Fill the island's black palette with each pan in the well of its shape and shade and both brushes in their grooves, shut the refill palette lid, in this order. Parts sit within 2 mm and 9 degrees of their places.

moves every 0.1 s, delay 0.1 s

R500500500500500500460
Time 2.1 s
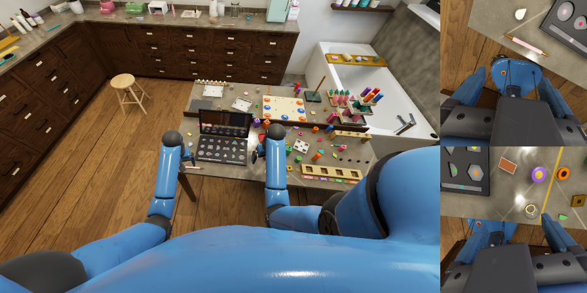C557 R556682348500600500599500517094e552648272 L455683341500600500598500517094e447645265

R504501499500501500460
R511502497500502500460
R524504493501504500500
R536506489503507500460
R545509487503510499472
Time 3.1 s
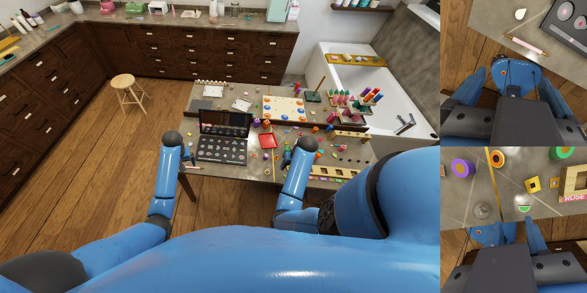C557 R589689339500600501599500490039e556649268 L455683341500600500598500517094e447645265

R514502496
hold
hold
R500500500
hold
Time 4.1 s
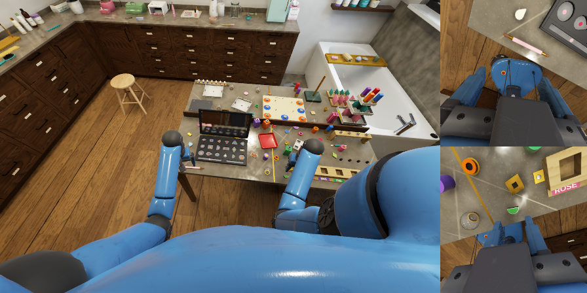C557 R594693337500600500595500468039e557649268 L455683341500600500598500517094e447645265

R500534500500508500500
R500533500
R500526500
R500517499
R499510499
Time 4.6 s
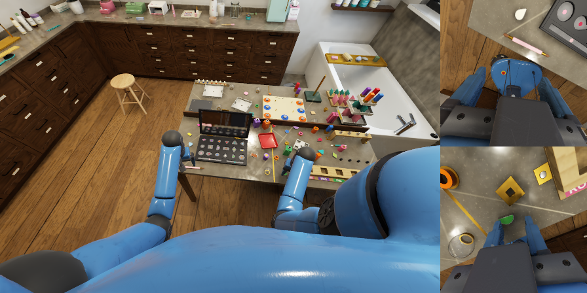C557 R594709337500600499590500456039e556649267 L455683341500600500598500517094e447645265

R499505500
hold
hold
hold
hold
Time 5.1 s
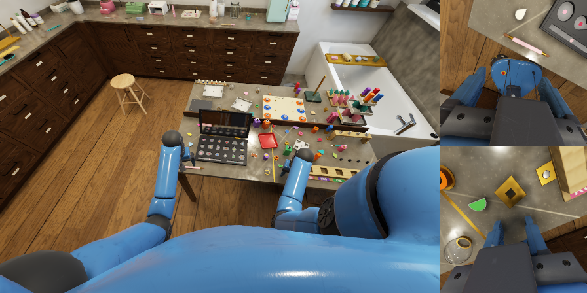C557 R594711337500600500590500456039e556649267 L455683341500600500598500517094e447645265

R500489500
R500476499
R500463499
R500456500
R500463500
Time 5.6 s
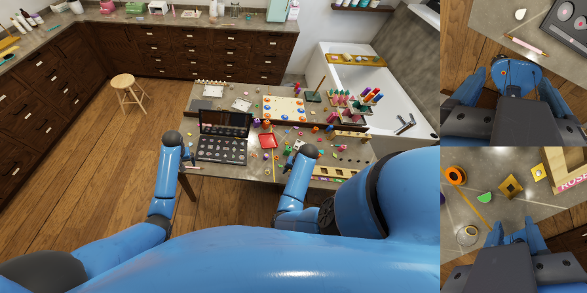C557 R594699337500600500590500457039e556649267 L455683341500600500598500517094e447645265

R500476500
R501488501
hold
R500500500
hold
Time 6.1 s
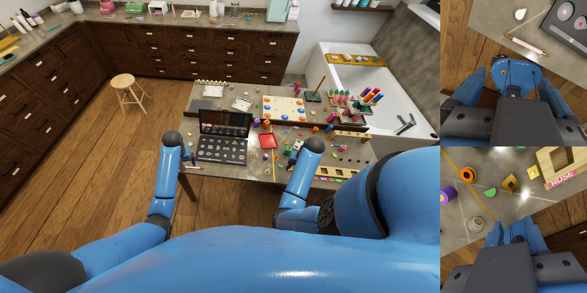C557 R594690338500600500590500456039e557648269 L455683341500600500598500517094e447645265

R499500501500499500500
R497499508500495500500
R495499517500490500500
R492500526500480500500
R490500532500472500500
R491500529500476500500
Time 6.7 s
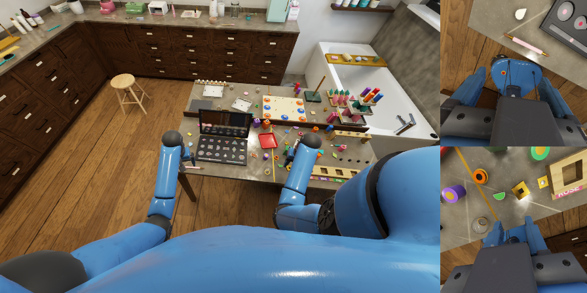C557 R592690345500600500596500473039e559648274 L455683341500600500598500517094e447645265

R494500521501485500500
R497499511501493500500
R499499503
L500499499
hold
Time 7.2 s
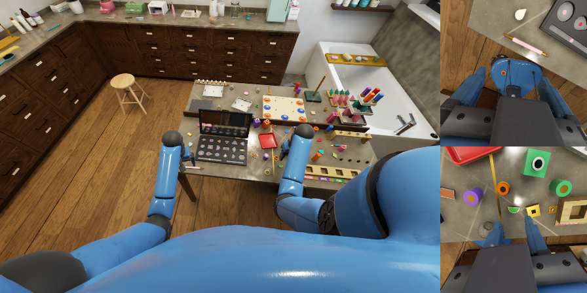C557 R589690354500600500600500498039e560646281 L455683341500600500598500517094e447645265

R500501499500501500495
R501507499500504500500
R501516498500508500500
R501528498500506500500
R501537499
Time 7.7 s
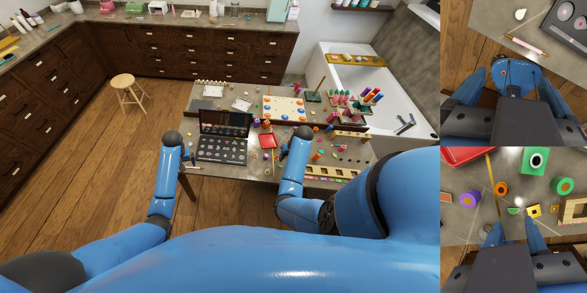C557 R590694354500600500600500492038e560646280 L455683341500600500598500517094e447645265

R500535499500501500500
R500527500
R500518500
R500510500
R500504500
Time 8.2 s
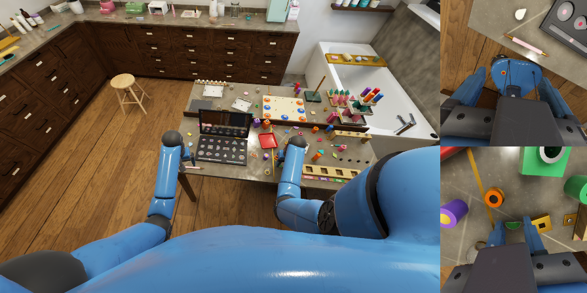C557 R590710353500600500599500489034e560646280 L455683341500600500598500517094e447645265

R500501500
hold
hold
R500499500500500500489
hold
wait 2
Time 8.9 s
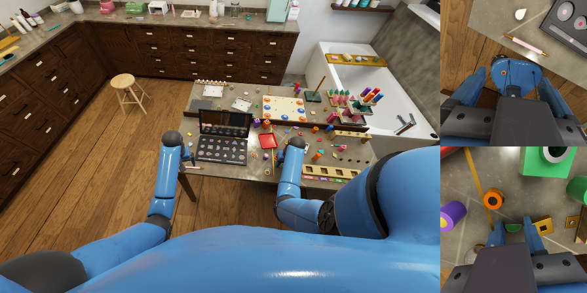C557 R590711354500600500599500490031e560646280 L455683341500600500598500517094e447645265

hold
hold
R500500500500500500495
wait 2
R499487500
R499472500
R497457501500498500500
R492449502500494500500
